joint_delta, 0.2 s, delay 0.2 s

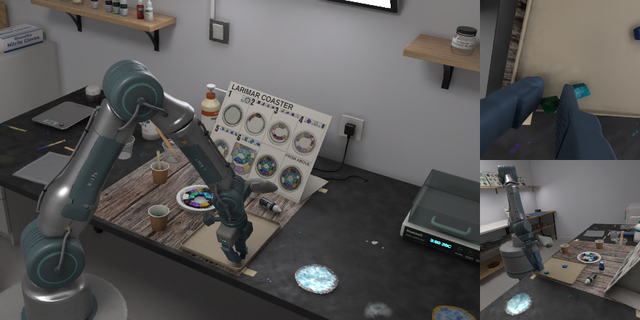R joints 51 23 125 37 19 21, 379 -355 34, 32 -9 -94, 91 -25 33, 19. Torso joints 45. Base. Camera -878 -606 1034, 85 18 -49, 24 -97 5

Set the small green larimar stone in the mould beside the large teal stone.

R472520439445602372498 B500500500
